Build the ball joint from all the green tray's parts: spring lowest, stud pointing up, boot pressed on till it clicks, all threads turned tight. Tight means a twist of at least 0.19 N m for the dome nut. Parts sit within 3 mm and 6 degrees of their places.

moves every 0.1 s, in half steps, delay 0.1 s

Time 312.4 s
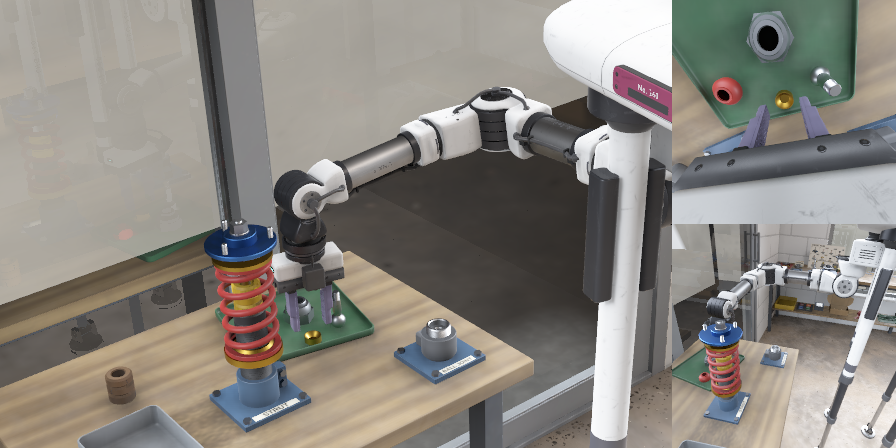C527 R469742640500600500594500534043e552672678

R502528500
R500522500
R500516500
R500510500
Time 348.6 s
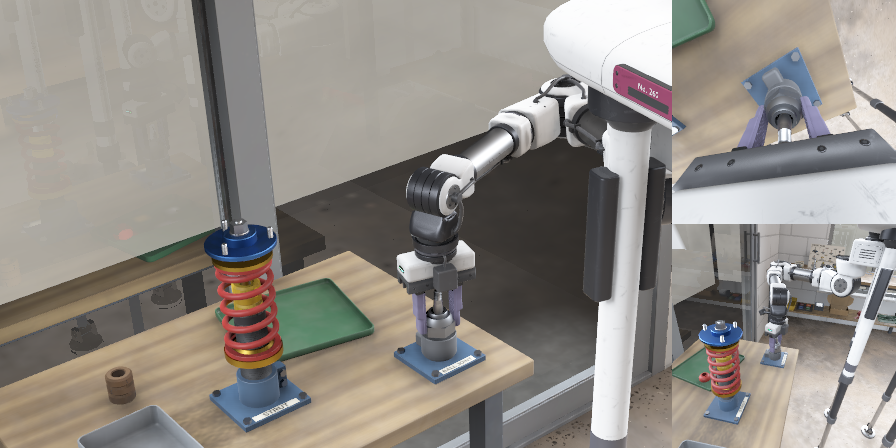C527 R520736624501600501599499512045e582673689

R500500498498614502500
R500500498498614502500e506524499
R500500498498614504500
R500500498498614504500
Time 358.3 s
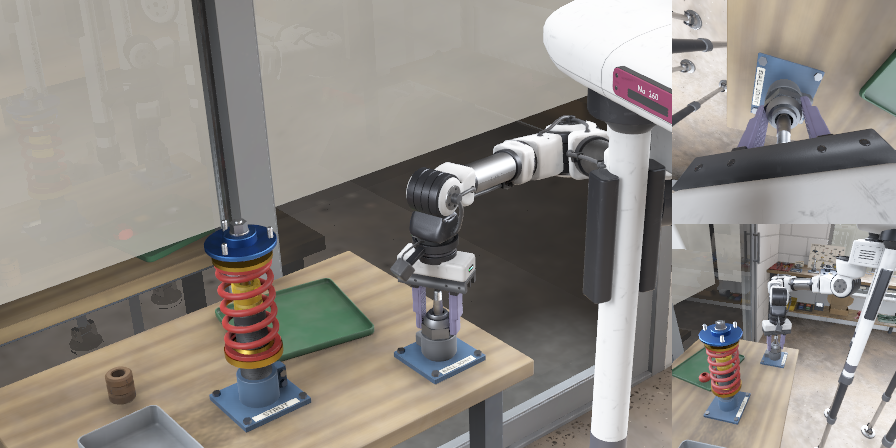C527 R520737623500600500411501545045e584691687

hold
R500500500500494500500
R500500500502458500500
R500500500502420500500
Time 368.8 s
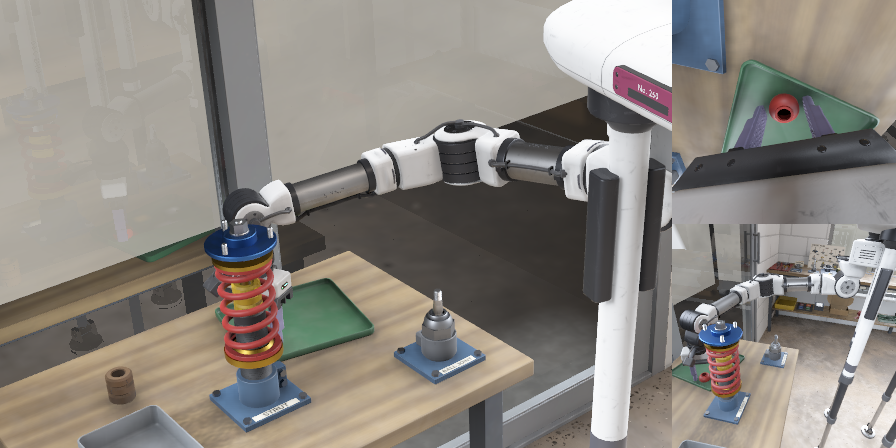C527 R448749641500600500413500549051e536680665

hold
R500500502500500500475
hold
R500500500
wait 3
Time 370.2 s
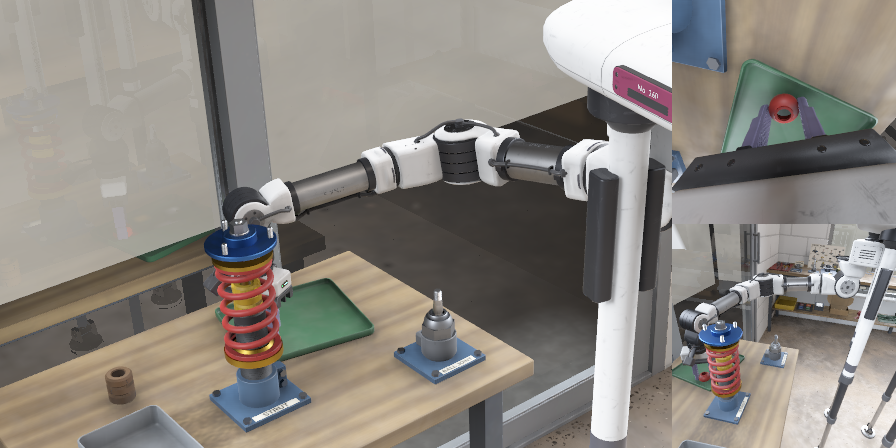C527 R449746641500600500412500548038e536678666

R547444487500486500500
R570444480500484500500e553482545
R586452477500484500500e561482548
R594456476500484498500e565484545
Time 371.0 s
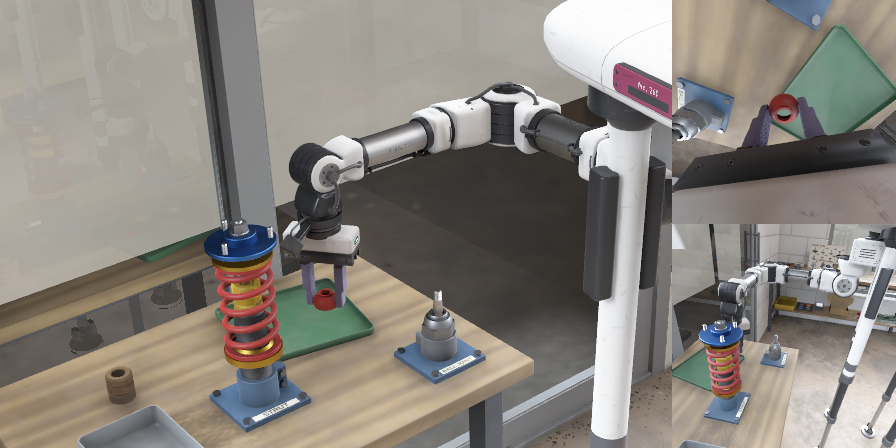C527 R479727634499600500404499528038e556671680

R596458474500484498500
R596458476498484498500
R596460476500484498500
R596460474500482498500
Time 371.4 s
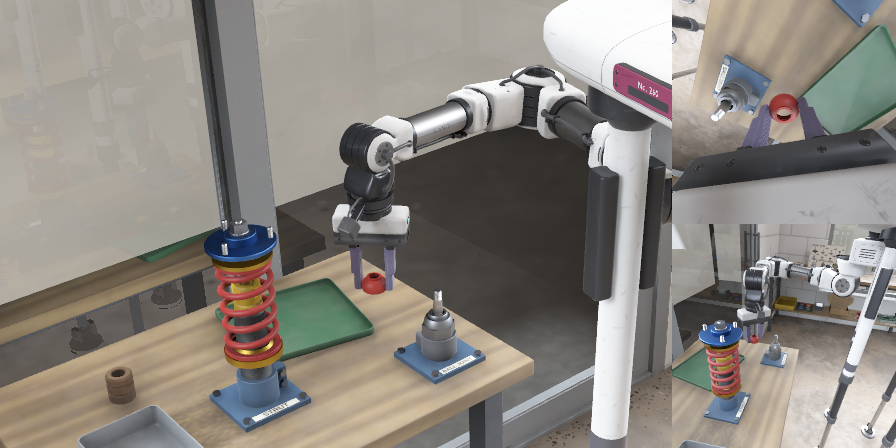C527 R501717628499600500401499516038e571665687

R594462474500482498500
R582474479498484498500
R565490483500486498500
R539510490500488500500
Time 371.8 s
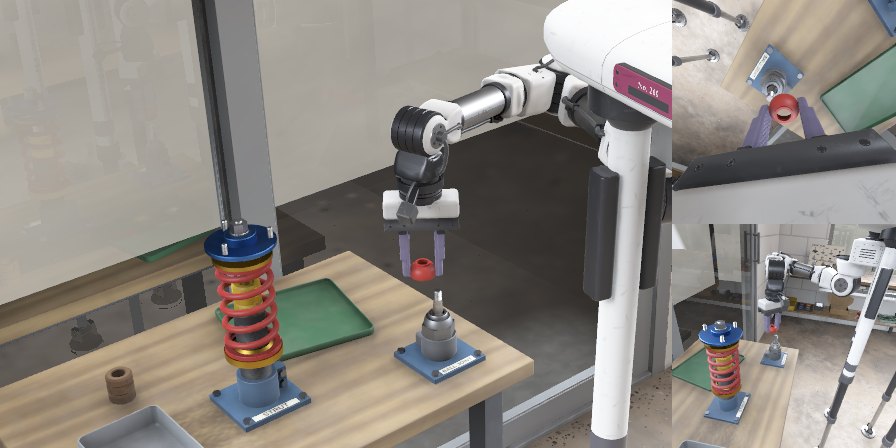C527 R518712624500600500400500504038e582663689

R517524494500490500500e510520503
R506520497
R500508500
hold
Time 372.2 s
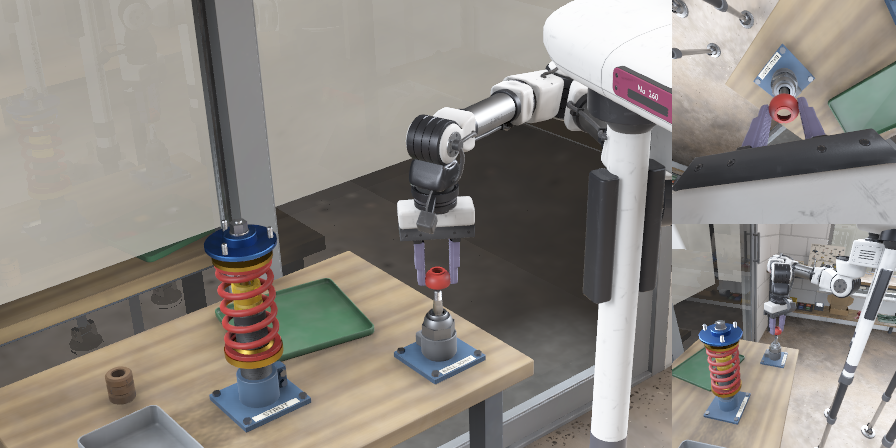C527 R520715624500600500400500500038e583665689

hold
R500510498
R500520498
R500532498
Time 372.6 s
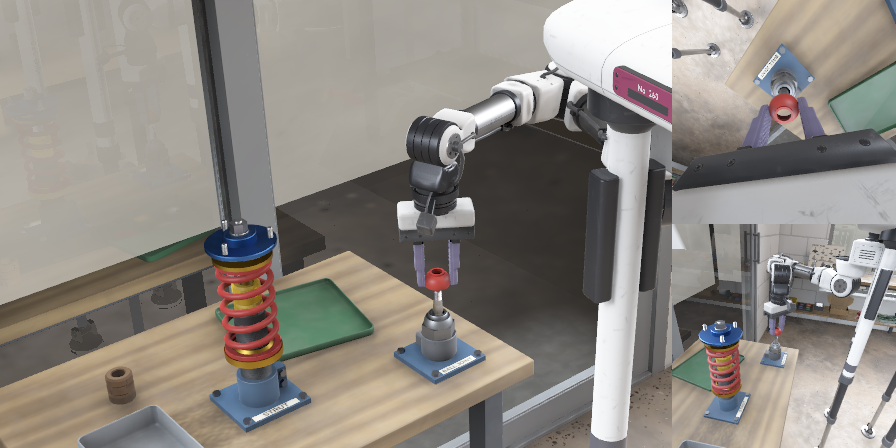C527 R520717623500600500400500500038e583666689

R498540500
R500540500
R500534500
R500528500
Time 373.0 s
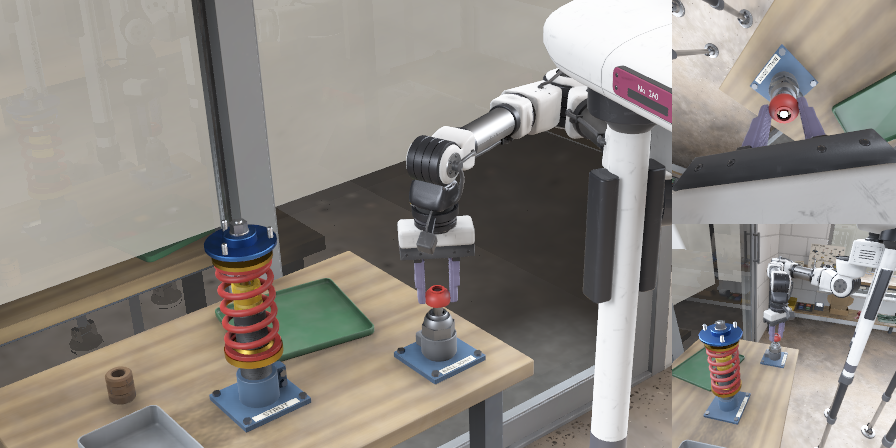C527 R520725623500600500400500500038e583670690

R500522500
R500516500
R500512500
hold
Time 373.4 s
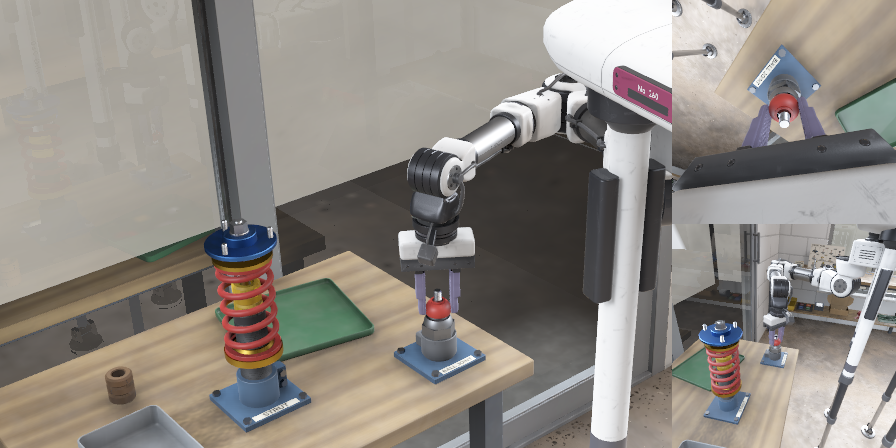C527 R520729623500600500400500500038e583671690

hold
hold
R500506500
R500512500
R500516500
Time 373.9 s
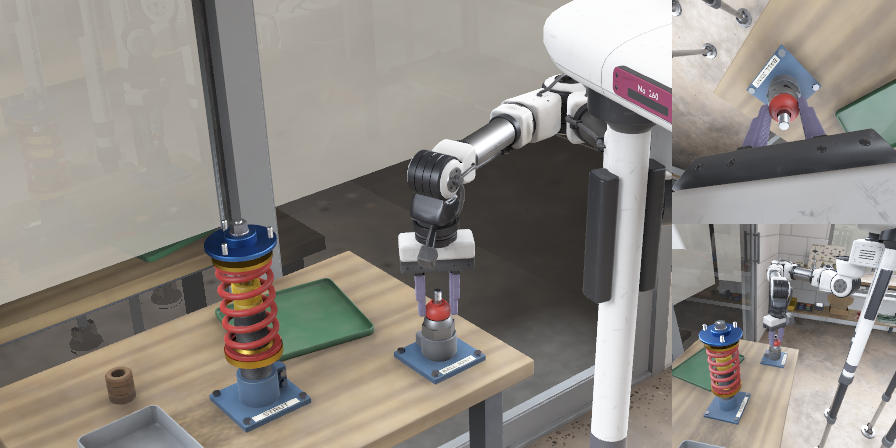C527 R520729623500600500400500500038e583672690

R500522500
R500526500
R500528498
hold
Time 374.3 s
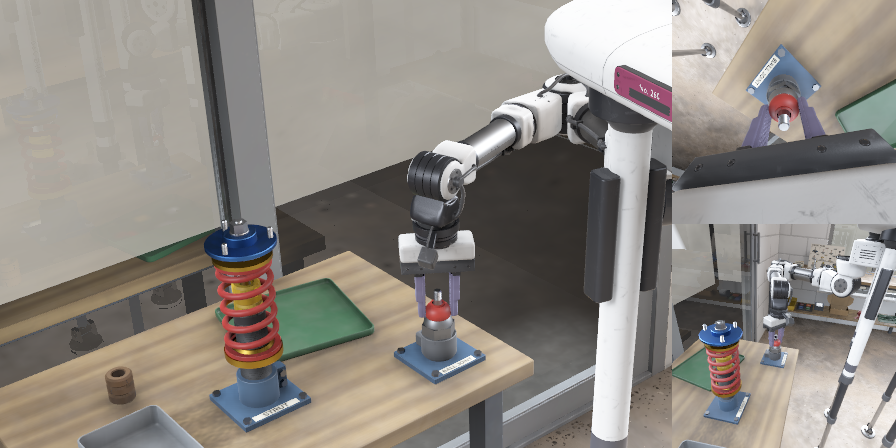C527 R520730624499600501400499500038e583672690

R500526498498500498500
hold
hold
R500510500e502514500
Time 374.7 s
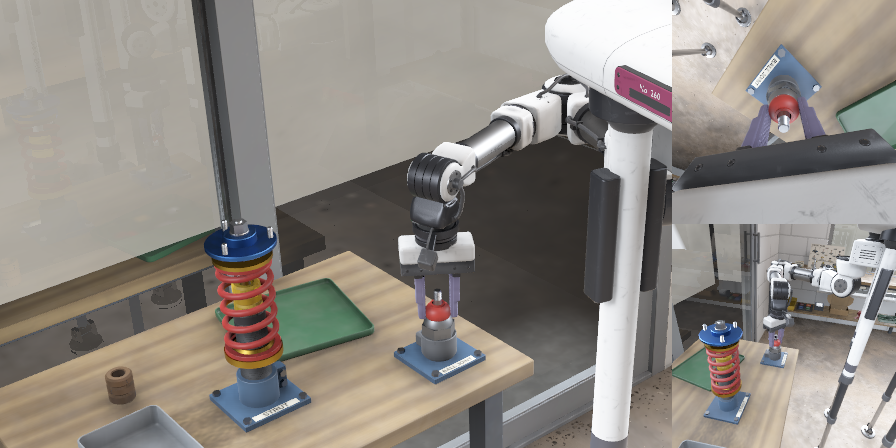C527 R520730623500600500400500499038e583672689

R500498500
R500496498
hold
hold
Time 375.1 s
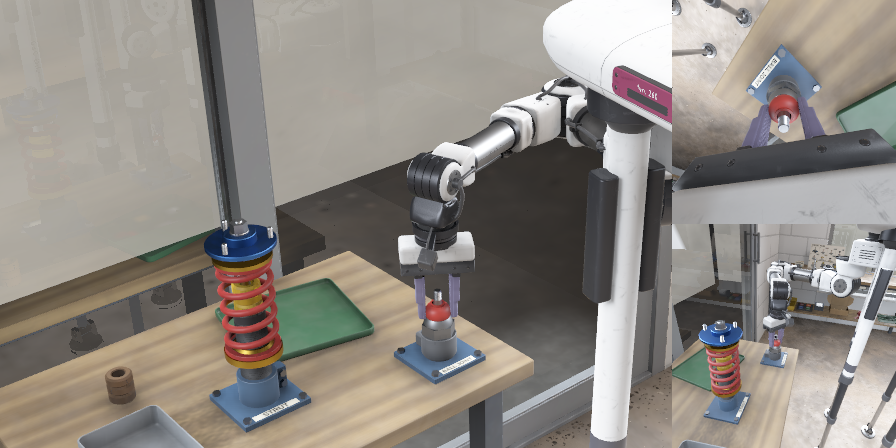C527 R520730623500600500400500499038e583673689

R500496498500500500515
hold
hold
hold
hold
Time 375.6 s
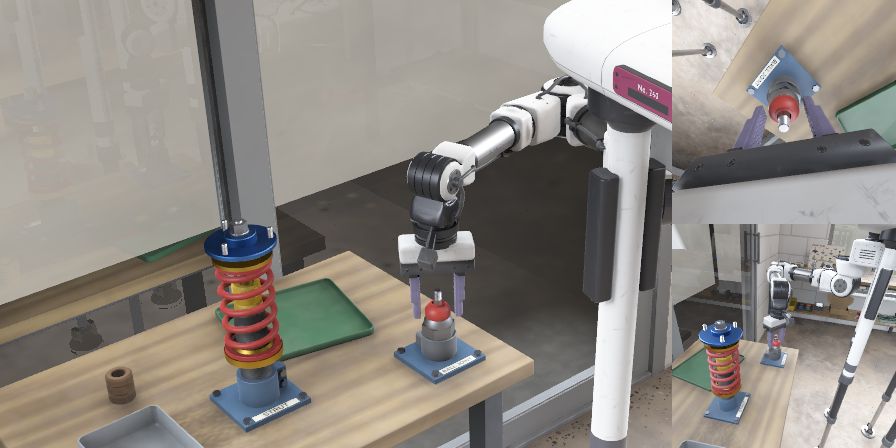C527 R520730623500600500400500499053e583673689

hold
R502492502500500500527
R502480502
R500458500
R500436500
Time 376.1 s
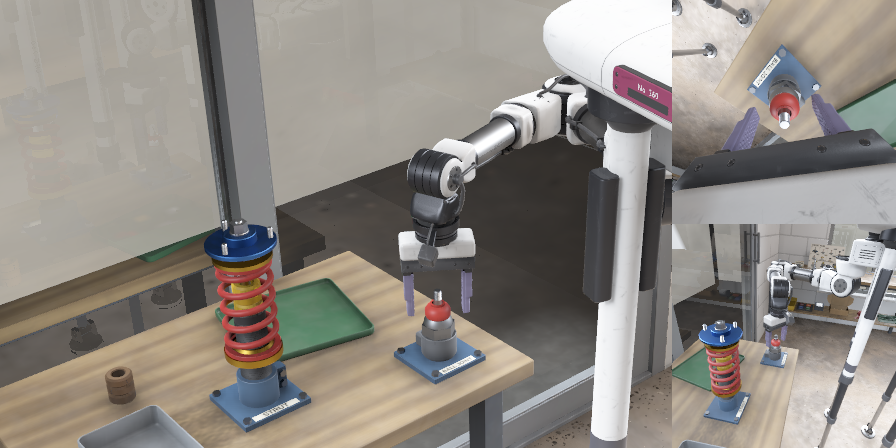C527 R520728623500600500400500499080e583672690

R500416500
R500406500
R500406500e499438494
R500410500e507422491
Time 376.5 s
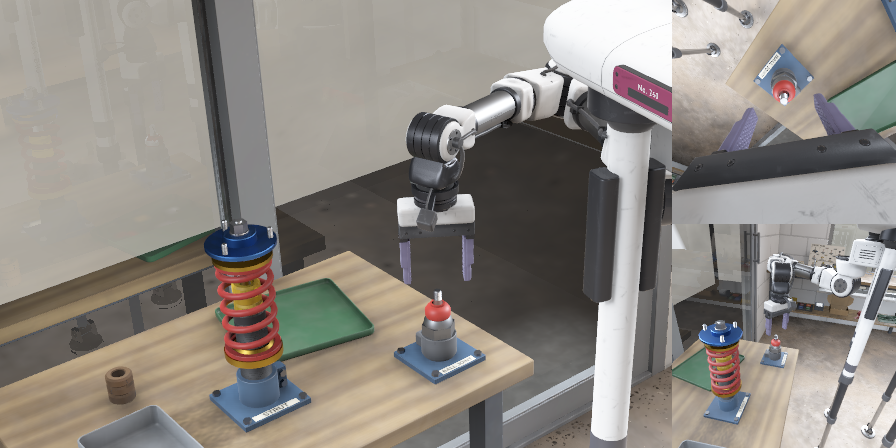C527 R520709623500600500400500499080e583660689

R500424500e509432491
R500444500
R500468500
hold
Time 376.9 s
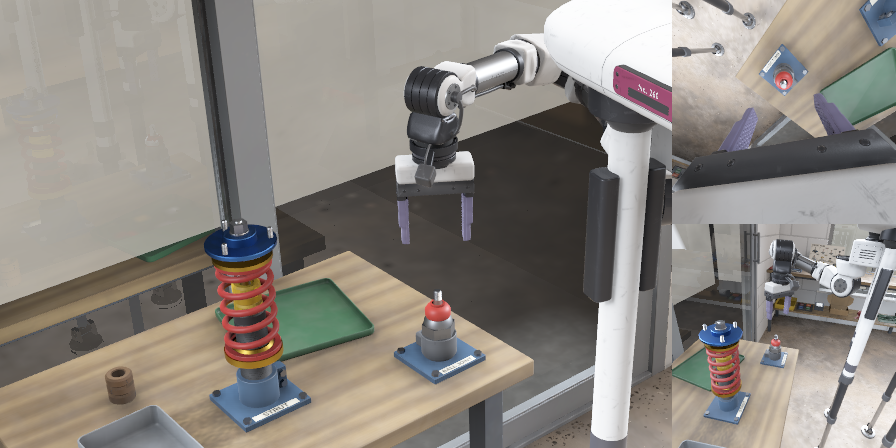C527 R520695623500600500400500499080e584650687

R500498500
hold
hold
hold
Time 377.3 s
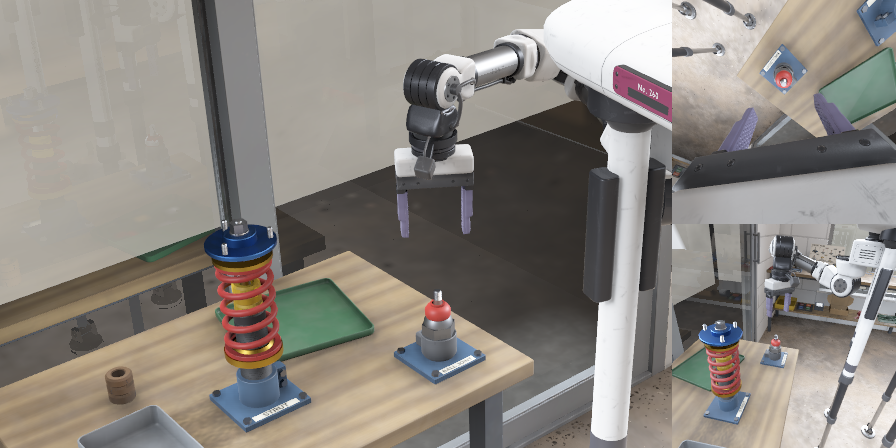C527 R520694623500600500400500499080e584650687

hold
hold
hold
hold
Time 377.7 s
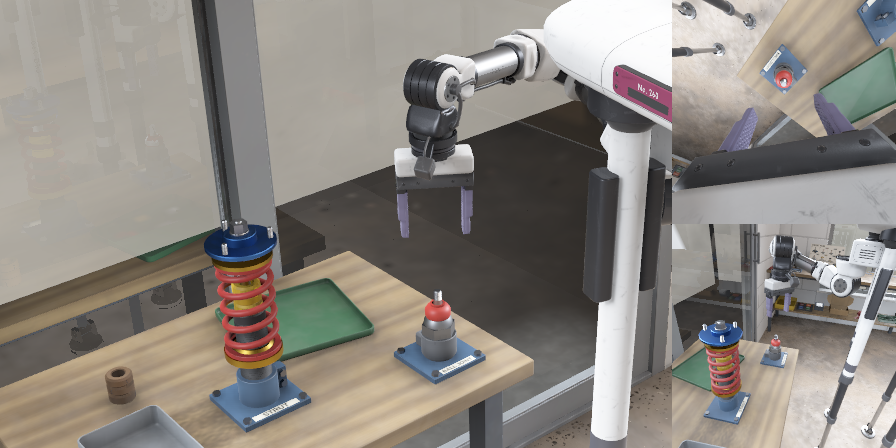C527 R520694623500600500400500499080e584650687

hold
hold
hold
hold
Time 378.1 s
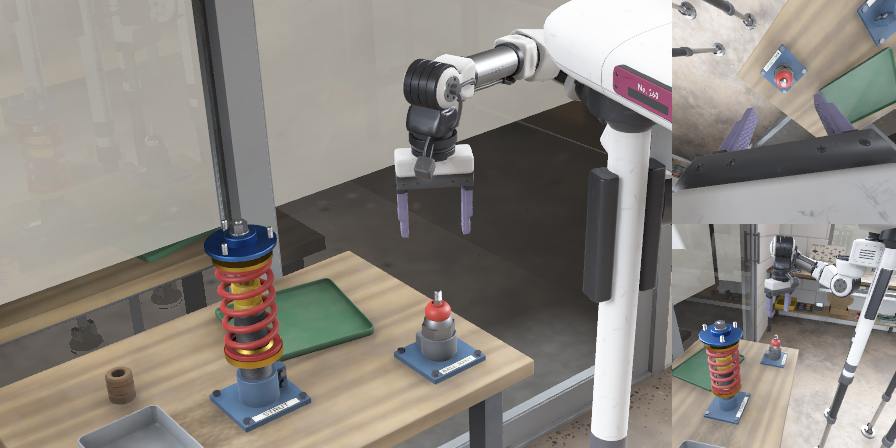C527 R520694623500600500400500499080e584650687

done
